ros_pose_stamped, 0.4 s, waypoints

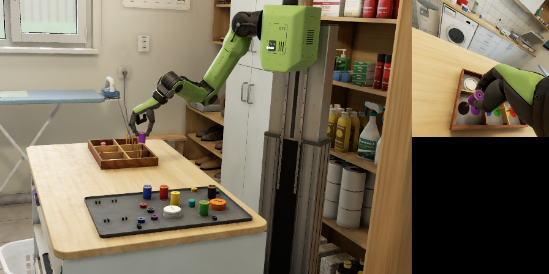R 451 -365 127, 6 2 -100, 62 -79 2, 20, tips 15 28 124, 24 63 125, 7 61 125, -10 43 56. Base. Camera 1788 928 574, -78 -58 -24, -60 80 5
pose: {position: {x: 0.4508, y: -0.3650, z: 0.1269}, orientation: {x: -0.945, y: -0.327, z: -0.031, w: 0.001}}
gripper: {position: 0.0196}
thumb: {thumb_x: 0.0154, thumb_y: 0.0276, thumb_z: 0.1243}
index: {index_x: 0.0238, index_y: 0.0633, index_z: 0.1252}
middle: {middle_x: 0.0067, middle_y: 0.0610, middle_z: 0.1252}
ring: {ring_x: -0.0100, ring_y: 0.0427, ring_z: 0.0558}
base: {forward: 0.0000, left: 0.0000, turn_left: 0.000}

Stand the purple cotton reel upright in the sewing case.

pose: {position: {x: 0.4266, y: -0.4041, z: 0.1156}, orientation: {x: -0.963, y: -0.268, z: -0.006, w: -0.012}}
gripper: {position: 0.0051}
thumb: {thumb_x: 0.0159, thumb_y: 0.0382, thumb_z: 0.1215}
index: {index_x: 0.0229, index_y: 0.0579, index_z: 0.1236}
middle: {middle_x: 0.0064, middle_y: 0.0555, middle_z: 0.1228}
